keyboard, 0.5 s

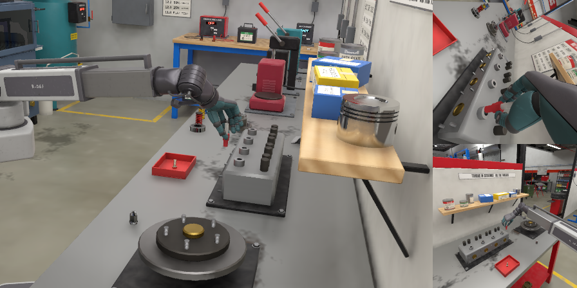R 58 442 1387, 40 92 -3, 36 -13 93, 19, tips 16 34 122, 22 63 123, 4 73 123, -12 74 120, -27 75 108. Camera 660, 2 33 95, 100 -6 0

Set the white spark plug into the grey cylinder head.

> d32 f9 w6 x15
